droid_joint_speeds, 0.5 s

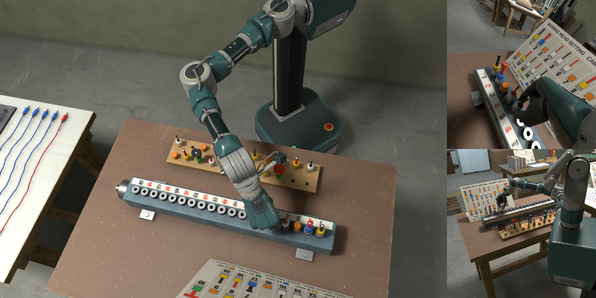R joints 85 81 -78 76 93 -58 7, 563 -520 914, 3 17 -99, 98 -18 0, 5, tips 16 32 124, 16 61 126, 6 45 63, -10 42 56, -22 41 51. Torso joints 575. Base. Camera 808 -673 1874, -47 13 -87, 49 86 -13

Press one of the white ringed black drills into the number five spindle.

[-0.06, 0.00, -0.01, -0.02, 0.02, 0.07, -0.02, 1.00, 0.000, 0.000, 0.000, 0.000, 0.000, 0.000, 0.000, 0.000, 0.000, 0.000, 0.000, 0.000, 0.000, 0.000, 0.000, -0.001, 0.000, 0.000, -0.002]
